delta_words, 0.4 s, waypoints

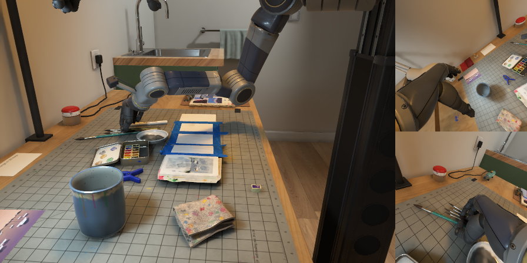R -246 328 868, -39 92 0, -31 -13 94, 5, tips 17 33 106, 18 62 108, 6 44 74, -10 40 66, -22 39 60. L -118 -24 428, 0 100 0, 100 0 -9, 96, tips 15 12 123, 21 -106 124, 4 -106 125, -13 -107 122, -28 -104 102. Camera 350, 0 36 93, 100 0 0

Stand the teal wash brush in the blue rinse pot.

R left 39 down 1 near 17 tipaway 0 close 1t500500500i500500500m500500500r500500500l500500500 L right 0
